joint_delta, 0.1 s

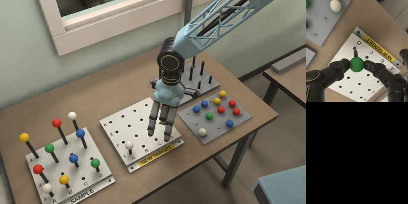R joints -9 37 36 113 -28 40 -81, 525 375 944, -5 3 -100, -79 61 6, 24, tips 0 -25 175, 30 95 176, 0 22 178, -30 95 176. Torso joints 530. Base. Camera -72 576 1762, 63 -15 -76, -25 -97 -2

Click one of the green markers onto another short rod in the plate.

R500504498500498497500485t500517494i500501500m500473489r500501500 B500500500
